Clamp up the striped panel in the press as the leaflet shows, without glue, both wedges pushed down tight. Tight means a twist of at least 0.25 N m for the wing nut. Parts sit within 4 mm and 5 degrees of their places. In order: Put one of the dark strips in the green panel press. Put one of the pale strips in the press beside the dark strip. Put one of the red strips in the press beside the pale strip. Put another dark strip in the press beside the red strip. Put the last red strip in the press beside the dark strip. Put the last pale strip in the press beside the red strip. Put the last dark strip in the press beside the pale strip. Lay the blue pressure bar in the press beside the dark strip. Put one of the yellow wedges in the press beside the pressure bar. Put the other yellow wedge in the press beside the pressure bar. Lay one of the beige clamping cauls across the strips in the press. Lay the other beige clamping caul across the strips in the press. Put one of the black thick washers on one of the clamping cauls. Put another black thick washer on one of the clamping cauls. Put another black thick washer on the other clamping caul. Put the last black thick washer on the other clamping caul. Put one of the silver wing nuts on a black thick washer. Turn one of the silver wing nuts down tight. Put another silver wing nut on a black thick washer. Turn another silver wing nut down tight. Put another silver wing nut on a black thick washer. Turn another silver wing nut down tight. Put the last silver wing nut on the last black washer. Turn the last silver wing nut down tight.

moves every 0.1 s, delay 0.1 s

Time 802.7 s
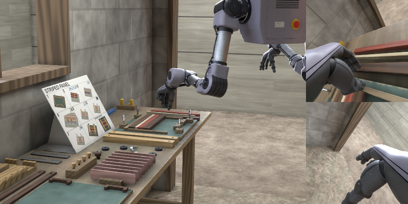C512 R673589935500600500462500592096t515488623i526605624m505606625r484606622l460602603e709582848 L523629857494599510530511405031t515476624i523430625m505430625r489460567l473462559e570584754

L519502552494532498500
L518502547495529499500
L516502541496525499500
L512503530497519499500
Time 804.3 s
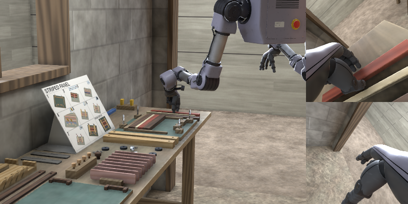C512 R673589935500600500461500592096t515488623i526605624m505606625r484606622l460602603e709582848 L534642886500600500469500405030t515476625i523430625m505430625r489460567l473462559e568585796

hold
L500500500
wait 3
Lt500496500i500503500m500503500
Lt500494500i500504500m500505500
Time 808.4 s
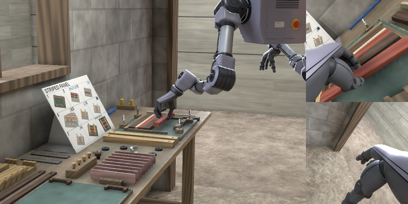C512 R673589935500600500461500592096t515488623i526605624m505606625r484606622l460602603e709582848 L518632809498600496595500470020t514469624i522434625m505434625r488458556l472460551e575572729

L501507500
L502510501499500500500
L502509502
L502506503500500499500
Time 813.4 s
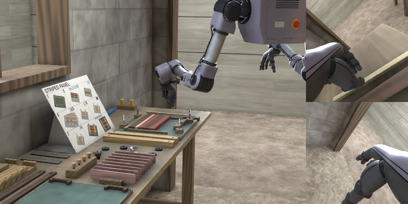C512 R673589935500600500462500592096t515488623i526605624m505606625r484606622l460602603e709582848 L528631877499600500467500406017t515470625i522437625m505437625r489460566l473462559e560584787

hold
L499509499
L499518499499499500500
L499521500
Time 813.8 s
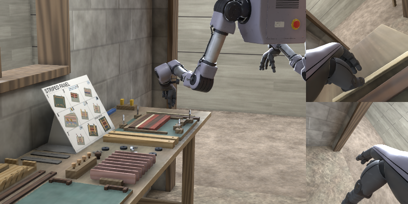C512 R673589935500600500461500592096t515488623i526605624m505606625r484606622l460602603e709582848 L528633877500600500466500406017t515470625i522437625m505437625r489460566l473462559e559584787

L499521501
L499518500
L500513499
L501507499
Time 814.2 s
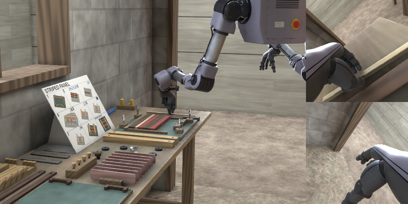C512 R673589935500600500461500592096t515488623i526605624m505606625r484606622l460602603e709582848 L527642877500600499467500406017t515470625i522437625m505437625r489460566l473462559e560584789

hold
L500500500
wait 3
Lt500495500i500503500m500504500
Lt500494500i500504500m500505500
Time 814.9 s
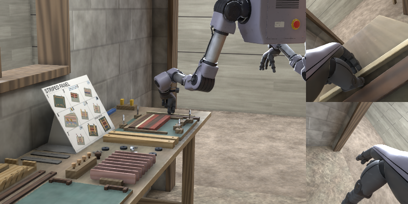C512 R673589935500600500461500592096t515488623i526605624m505606625r484606622l460602603e709582848 L528643877500600500467500406017t515470625i522437625m505437625r489460566l473462559e561585789

Lt500494500i500504500m500505500
Lt500494500i500505500m500505500
Lt500498499i500501500m500501499
Lt501485495i500506498m500507497r500500499l500500499
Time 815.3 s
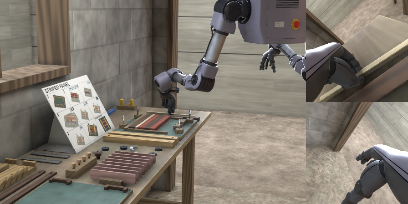C512 R673589935500600500461500592096t515488623i526605624m505606625r484606622l460602603e709582848 L528643877500600500467500406009t515465625i522441625m505441626r489460566l473462559e561585789

Lt503472488i499512495m500513493r500500497l500500497
Lt505464481i499517492m500518490
L500493500t505465482r500500497
L500479500i499518492m500518490r500500497l500500498
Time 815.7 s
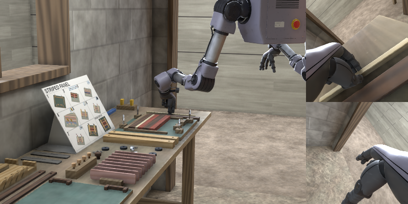C512 R673589935500600500461500592096t515488623i526605624m505606625r484606622l460602603e709582848 L528643877500600500467500406006t515463624i521442625m505442625r489460563l473462557e561585789

L499468495500497501500l500500498
L498465487500491501500r500500497l500500498
L498474475500484500500r500499497l500499498
L498486465500477500500
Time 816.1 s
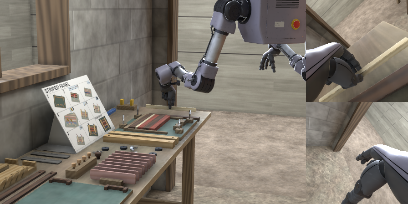C512 R673589935500600500461500592096t515488623i526605624m505606625r484606622l460602603e709582848 L527631875499600500473499404005t515462624i521441625m505442625r489460560l473462554e560585783

L498496460499474500500r500499498l500499498
L498498459500473500500
L497498460500473501500r500499498l500499498
L497499459499473501500
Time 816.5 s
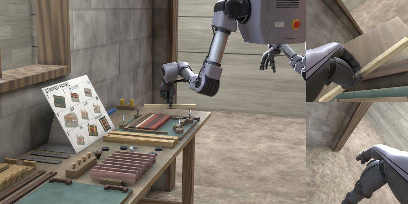C512 R673589935500600500461500592096t515488623i526605624m505606625r484606622l460602603e709582848 L526627858499600499510499400005t515462624i521441625m505442625r488459557l473461552e564584763

L497500459500473501500
L497500459500473501500
L497501458499472501500
L497502460499473501500
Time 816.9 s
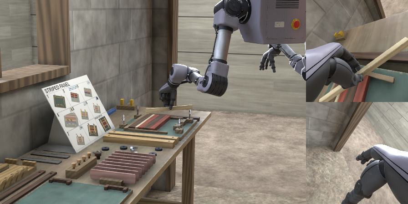C512 R673589935500600500461500592096t515488623i526605624m505606625r484606622l460602603e709582848 L525627840499600499549500413005t515462624i521441625m505442625r488458556l472460551e570580745

L497503460499472501500
L497503459499472501500
L497504460499473500500
L497504460498474500500
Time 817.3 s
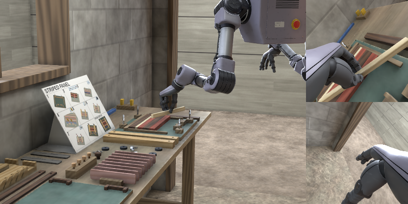C512 R673589935500600500461500592096t515488623i526605624m505606625r484606622l460602603e709582848 L523627822498600498580500440005t515462624i521441625m505442625r488458556l472460551e576575734

L497507467498479501500
L498513479499486501500
L500514491499493500500
L500507497
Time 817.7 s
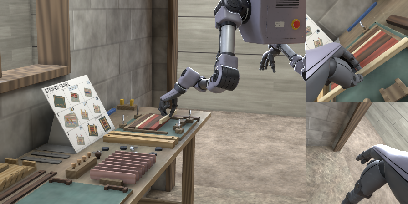C512 R673589935500600500461500592096t515488623i526605624m505606625r484606622l460602603e709582848 L522630809499600496595500468005t515462624i521441625m505442625r488458556l472460551e578571728

hold
hold
hold
L501505501500501500500
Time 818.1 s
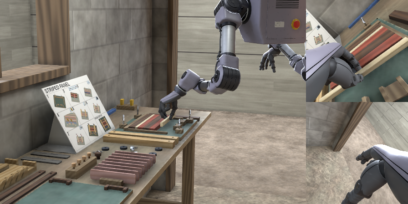C512 R673589935500600500461500592096t515488623i526605624m505606625r484606622l460602603e709582848 L522632808499600495595499470005t515462624i521441625m505442625r488458556l472460551e579572728

L501510500500503500500
L502511501501503500500
L502509502501502500500
L502506503501501499500
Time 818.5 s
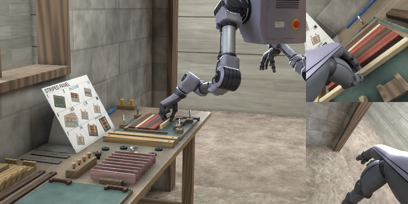C512 R673589935500600500461500592096t515488623i526605624m505606625r484606622l460602603e709582848 L523635808499600496594500467005t515462624i521441625m505442625r488458556l472460551e580572728

L501504503501501499500
L500504501503501499500
L500504500504500499500
L500503500
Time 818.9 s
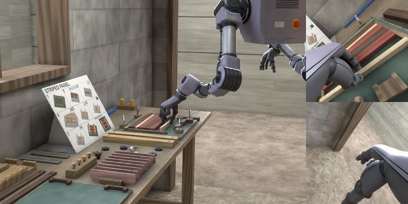C512 R673589935500600500461500592096t515488623i526605624m505606625r484606622l460602603e709582848 L523638809500600498594499465005t515462624i521441625m505442625r488458556l472460551e581572729

hold
hold
Lt504474488i499515494m500514493r500499500
L501500500500500501500t501491497i500505498m500505498
L502499499503499508500t500501500i500499500m500499500r500501500
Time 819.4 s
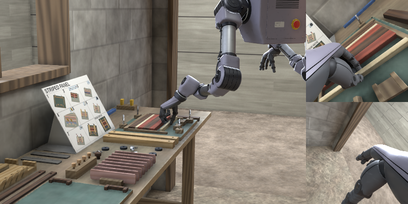C512 R673589935500600500461500592096t515488623i526605624m505606625r484606622l460602603e709582848 L523639809501600500594500466006t515463624i521441625m505442625r488457556l472460551e580572728

L503498499505498515500r500501500
L505498498506498517500i500499500m500499500
L506499497506498518500t500500499i500499500m500499500
L505500497506499518500t500502500i500497500m500497500
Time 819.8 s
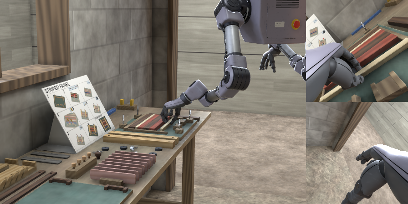C512 R673589935500600500462500592096t515488623i526605624m505606625r484606622l460602603e709582848 L524638809479598507593522469010t515465624i522439625m505440626r488458556l472460551e589571727

L504501499506499517500t500508500i501493500m500494500r500501503l500501502
L495501502504499510500t500511500i501491500m500491499r500501505l500501504
L485500505t500510500i501491500m500492499r500502506l500501504
L479499506i500496500m500495500r500501506l500501505
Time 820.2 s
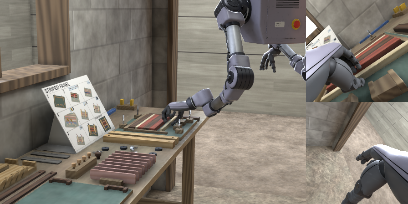C512 R673589935500600500462500592096t515488623i526605624m505606625r484606622l460602603e709582848 L523638809461591513587541473026t515473624i522432625m505433625r488459559l473461554e593571727

L481500505r500500505l500501504
L486500505l500501504
L491499504r500500502
L495500502
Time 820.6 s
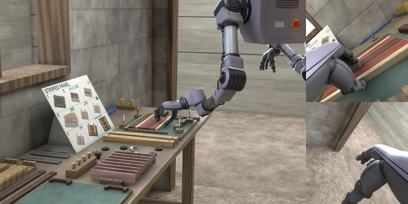C512 R673589935500600500461500592096t515488623i526605624m505606625r484606622l460602603e709582848 L515638811461591513587541473033t515477624i523429625m505429625r489460565l473462559e586573729

L498499500
L503496499500500501500
L506494498t500497500
L505496498t500498500
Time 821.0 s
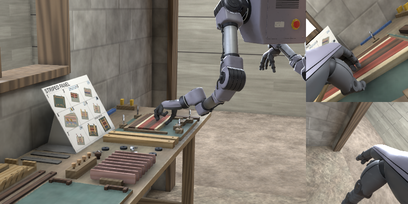C512 R673589935500600500461500592096t515488623i526605624m505606625r484606622l460602603e709582848 L515636811460591513587541473033t515478624i523429625m505429626r489460566l473463559e585573729

hold
hold
hold
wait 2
L503490506499506499500t500503500i500498500m500498500
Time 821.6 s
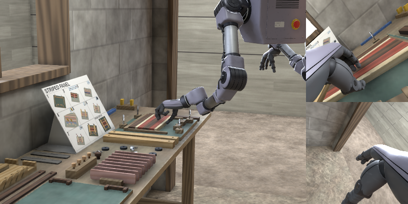C512 R673589935500600500461500592096t515488623i526605624m505606625r484606622l460602603e709582848 L516636811460591513587542473032t515476624i523429625m505429626r489460566l473463559e586572728

L505481514498512497500
L506484525496522495500
L508493536494530493500
L509496540494533493500
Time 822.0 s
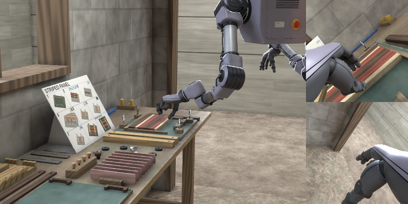C512 R673589935500600500461500592096t515488623i526605624m505606625r484606622l460602603e709582848 L519630819469594517579535450037t515479624i523427625m505427626r489460566l473463559e584571726

L509496539494532493500
L509497539493532494500
L510499540492533495500
L511500541492534496500
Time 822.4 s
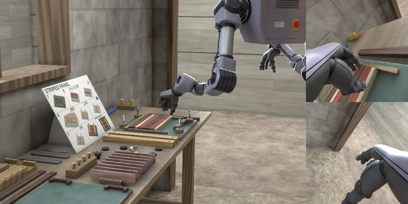C512 R673589935500600500462500592096t515488623i526605624m505606625r484606622l460602603e709582848 L524630836487598517549522415037t515479624i523427625m505427626r489460566l473463559e576575733

L511501542491535497500
L511503542490534497500
L511503540490532498500
L509502534492528498500
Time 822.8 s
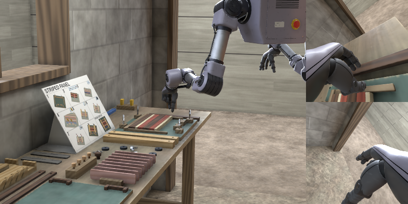C512 R673589935500600500462500592096t515488623i526605624m505606625r484606622l460602603e709582848 L529630854497600508501508400037t515479624i523427625m505427626r489460566l473463559e565581751

L508502528493524498500
L505501517495515499500
hold
hold
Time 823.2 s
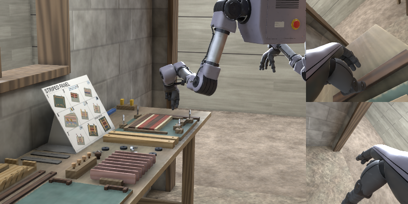C512 R673589935500600500462500592096t515488623i526605624m505606625r484606622l460602603e709582848 L532631864500600500472500404037t515479624i523427625m505427626r489460566l473463559e561585770

L499501499
hold
L499506500
L498515499
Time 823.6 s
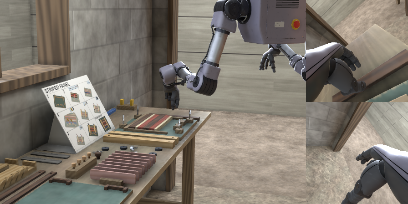C512 R673589935500600500461500592096t515488623i526605624m505606625r484606622l460602603e709582848 L532631864500600500472500404037t515479624i523427625m505427626r489460566l473463559e561585771

L499521499
L499522500
L499520500
L500515500
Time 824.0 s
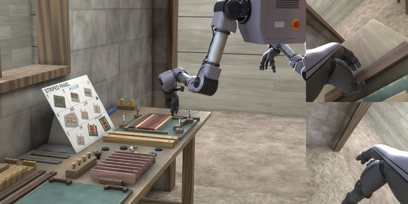C512 R673589935500600500462500592096t515488623i526605624m505606625r484606622l460602603e709582848 L531640864500600500472500404037t515479624i523427625m505427626r489460566l473463559e563585772

L500509500
hold
hold
L500500499500499500500t500499500m500501500
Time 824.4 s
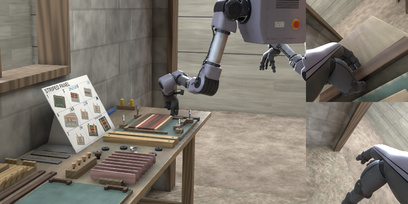C512 R673589935500600500461500592096t515488623i526605624m505606625r484606622l460602603e709582848 L531643864500600500472500404037t515479624i523427625m505427626r489460566l473463559e563586773

Lt500495500i500504500m500505500
Li500505500m500506500
Lt500495500m500506500
Lt500501500i500505500m500501500
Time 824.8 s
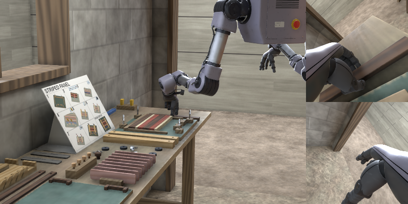C512 R673589935500600500461500592096t515488623i526605624m505606625r484606622l460602603e709582848 L531643864500600500473500404030t515476625i522431625m505431626r489460566l473463559e564586773

Lt501491498i500504499m500505498
Lt502477493i499510497m500511495r500499498l500500498
Lt504464487i499515495m500517493r500500497
L500499500t504464486i499516495m500517493l500500497
L500488500i499517495m500518493r500500497
L500474500r500500497l500500498
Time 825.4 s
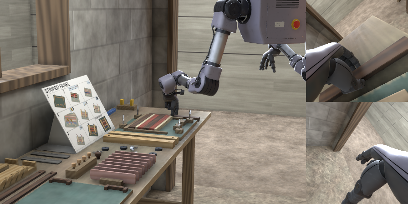C512 R673589935500600500461500592096t515488623i526605624m505606625r484606622l460602603e709582848 L531643863500600500473500404026t515473624i522433625m505432625r489460563l473463557e564586773

L499466493500495500500i499518494l500500498
L498467483500487500500r500500497l500500498
L499478472500479500500
L499489465500473501500r500499497l500499498
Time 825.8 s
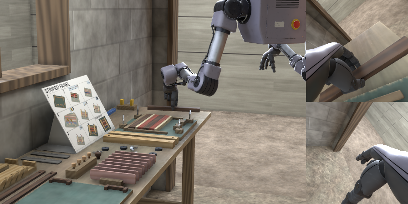C512 R673589935500600500461500592096t515488623i526605624m505606625r484606622l460602603e709582848 L531629859500600500486500401026t515473624i522432625m505432625r489460559l473463555e562584765

L498497462500471501500
L497499463500471501500
L497499463500471501500r500499499l500499498
L498499463499471501500
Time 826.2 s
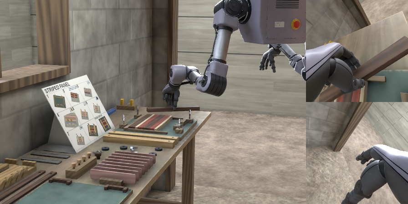C512 R673589935500600500461500592096t515488623i526605624m505606625r484606622l460602603e709582848 L530627842499600500529500404026t515473624i522433625m505432625r488459557l473462553e568581747

L498501462499471501500
L497502462499471501500r500499499l500499499
L497502461499471501500
L497503462499471501500
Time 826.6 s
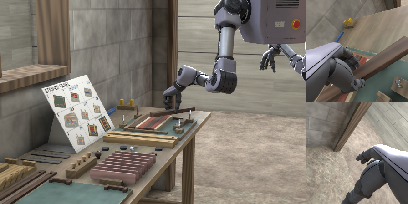C512 R673589935500600500461500592096t515488623i526605624m505606625r484606622l460602603e709582848 L529627826499600498567500426026t515473624i522433625m505432625r488458556l472460551e577576735

L498504462499470501500
L498504463498471501500
L498508469498477501500
L498514480499485500500
